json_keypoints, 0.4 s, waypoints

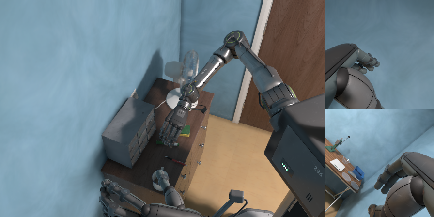R 431 -443 352, 54 27 -79, 48 67 56, 32, tips 18 31 148, 25 81 149, 5 81 149, -15 81 145, -33 84 130. L 703 -10 950, 22 -95 -22, -89 -10 -44, 114, tips 18 13 147, 25 -124 148, 5 -124 149, -15 -125 145, -33 -123 122. Camera 761 307 1571, -23 -60 -77, -93 38 -1
{"right": {"points": [366.3, -475.7, 447.7, 418.8, -460.4, 337.8, 443.9, -425.3, 367.1], "thumb": [17.9, 30.7, 148.3], "index": [24.9, 80.7, 148.9], "middle": [4.9, 80.7, 149.2], "ring": [-14.8, 81.4, 144.7], "little": [-32.9, 84.1, 129.9]}, "left": {"points": [677.1, 104.0, 976.9, 643.2, -17.0, 921.0, 763.2, -3.2, 979.5], "thumb": [17.9, 12.6, 147.0], "index": [25.1, -124.1, 148.4], "middle": [4.7, -124.5, 149.1], "ring": [-14.9, -125.1, 144.7], "little": [-33.4, -123.0, 122.4]}}

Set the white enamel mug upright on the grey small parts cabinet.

{"right": {"points": [359.8, -491.6, 393.8, 406.8, -466.5, 283.2, 446.6, -455.0, 315.1], "thumb": [18.0, 30.5, 148.3], "index": [24.8, 80.8, 148.8], "middle": [4.9, 80.1, 149.2], "ring": [-14.8, 81.3, 144.7], "little": [-32.8, 83.9, 129.9]}, "left": {"points": [677.3, 104.2, 976.5, 643.5, -16.9, 920.8, 763.4, -2.9, 979.4]}}
